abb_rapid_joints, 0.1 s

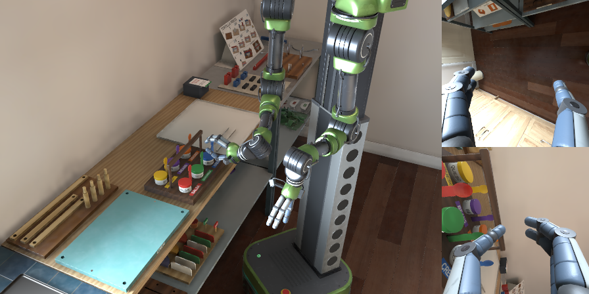R joints -51 -7 87 -51 -95 104, 425 -144 200, 62 -78 4, -1 5 100, 32, tips 0 -25 145, 12 24 146, -12 24 147. L joints 26 -17 121 5 -109 6, 385 358 178, 50 24 -83, -69 -46 -55, 126, tips 0 75 145, 12 -74 147, -12 -74 147. Torso joints 828. Base. Camera 1089 1359 1305, -36 -75 -56, -90 43 0
T_ROB_R: MoveAbsJ [-51.3,-6.5,87.4,-50.8,-95.1,104.0], vmax, fine, tool0;
T_ROB_R: g_MoveTo 31.9;
T_ROB_R: Set_thumb [0.0,-25.3,145.5];
T_ROB_R: Set_index [11.5,23.6,146.4];
T_ROB_R: Set_middle [-11.5,23.9,146.8];
T_ROB_L: MoveAbsJ [25.8,-17.1,120.5,4.8,-109.2,6.4], vmax, fine, tool0;
T_ROB_L: g_MoveTo 126.1;
T_ROB_L: Set_thumb [0.0,75.2,145.4];
T_ROB_L: Set_index [11.5,-74.1,146.5];
T_ROB_L: Set_middle [-11.5,-74.1,146.5];
Set_torso [827.7];
Set_base [0.0,0.0,0.0];

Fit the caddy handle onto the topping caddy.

T_ROB_R: MoveAbsJ [-54.3,-6.5,89.7,-50.2,-98.6,104.5], vmax, fine, tool0;
T_ROB_R: g_MoveTo 31.6;
T_ROB_R: Set_thumb [0.0,-25.4,145.4];
T_ROB_R: Set_index [11.5,24.3,146.3];
T_ROB_R: Set_middle [-11.5,23.8,146.9];
Set_base [0.1,0.1,0.0];
